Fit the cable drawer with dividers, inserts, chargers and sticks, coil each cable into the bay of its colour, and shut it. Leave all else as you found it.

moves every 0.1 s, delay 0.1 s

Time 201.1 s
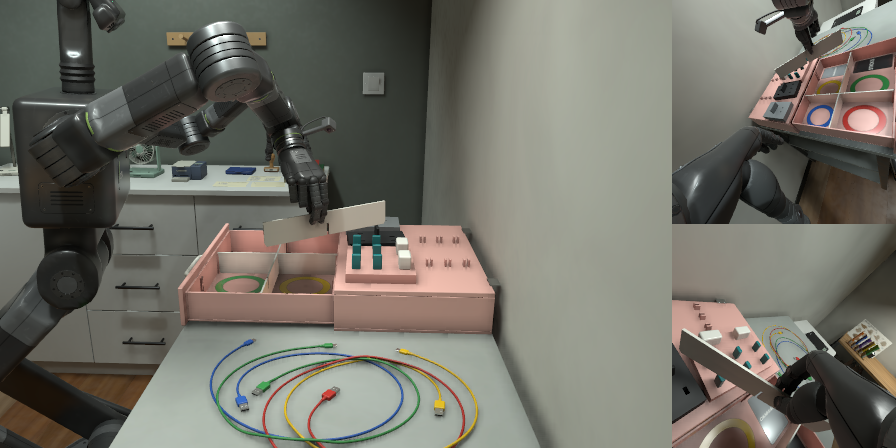C518 R481586527508599492533490406000t515540624i524554625m506555625r490542556l478542551e453509486 L463578630500600500426500568096t515512623i521394624m504394625r487393622l472396602e390570681

R446506493501529501500
R454510494501524501500
R464514495500517501500
R476520496500509501500
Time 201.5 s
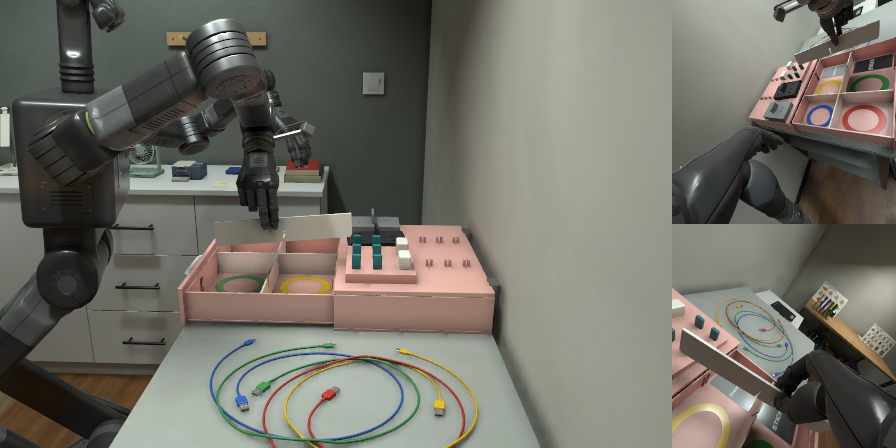C518 R463589525505599491502491400000t515540624i524554625m506554625r490542556l478542551e454510487 L463578630500600500426500568096t515512623i521394624m504394625r487393622l472396602e390570681

R487526498e507512508
R494528499e507512509
R498523499e506511507
R499515499
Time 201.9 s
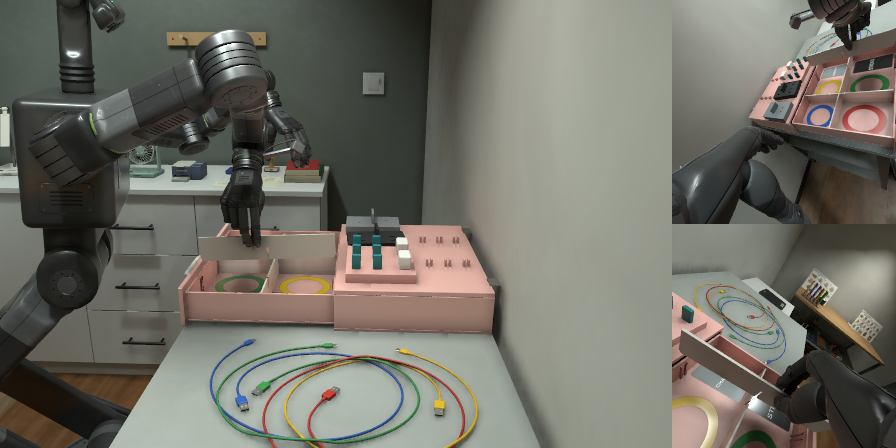C518 R457598525504599490494490401000t515540624i524554625m506554625r490542556l478542551e456514490 L463578630500600500426500568096t515512623i521394624m504394625r487393622l472396602e390571681

hold
R499501499
hold
hold
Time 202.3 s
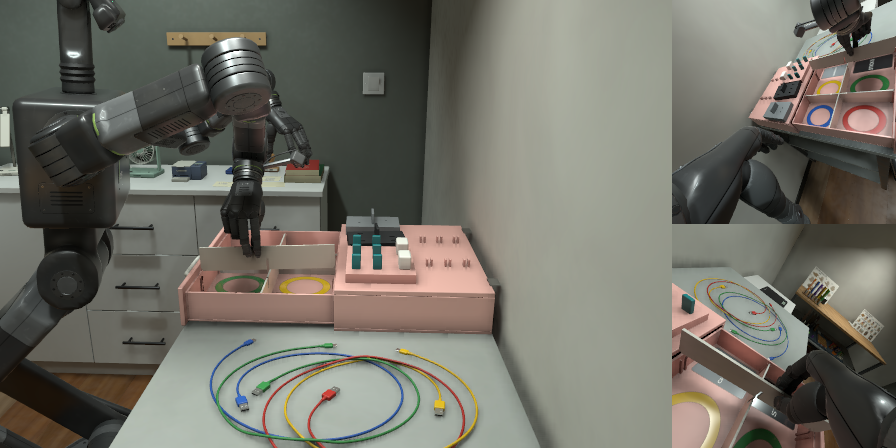C518 R456602525503599490494491401000t515540624i524554625m506554625r490542556l478542551e457516491 L463578630500600500426500568096t515512623i521394624m504394625r487393622l472396602e390570681

Rm500493496r500501499l501499501
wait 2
Rl501499501
Rm499493497
Rl501499501
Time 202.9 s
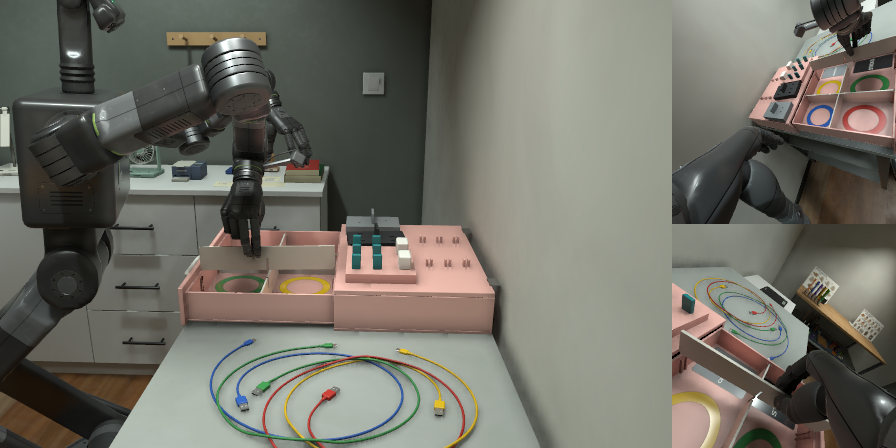C518 R456602525503599490494491401000t515540624i524554625m507554625r490543556l479541552e457516491 L463578630500600500426500568096t515512623i521394624m504394625r487393622l472396602e390571681

hold
hold
hold
R499499499500501499500
R499500498500503498500
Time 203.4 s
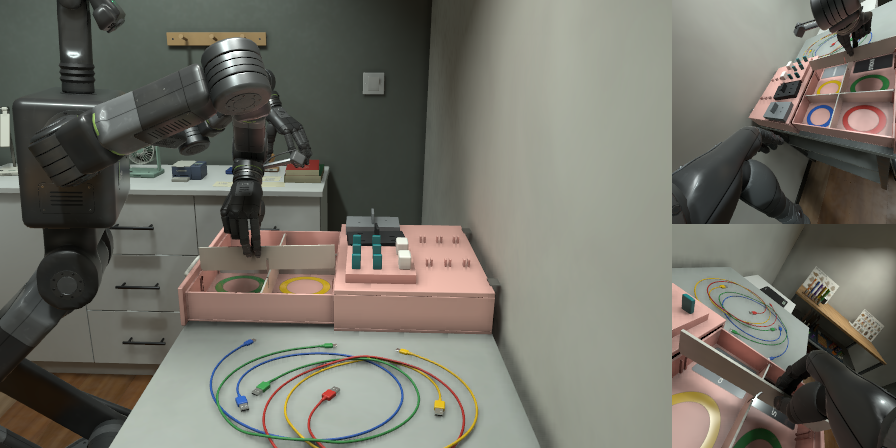C518 R456602525503599490494491401000t515540624i524554625m506555625r490543556l479540553e457516491 L463578630500600500426500568096t515512623i521394624m504394625r487393622l472396602e390571681

R499501498501503498500
R499503498
R499505499
R499505499
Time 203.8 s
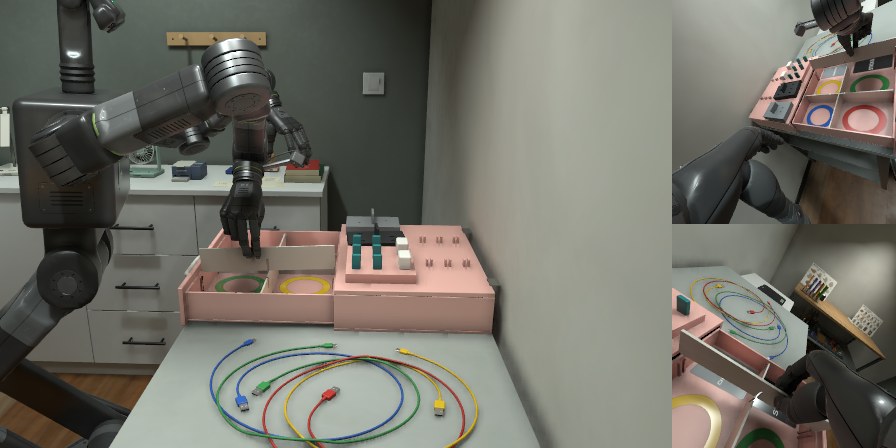C518 R456603524505599491491492401000t515540624i524554625m506555625r490543556l479540553e458517490 L463578630500600500426500568096t515512623i521394624m504394625r487393622l472396602e390571681

R498505499
R497505499
R497505499
R499505499
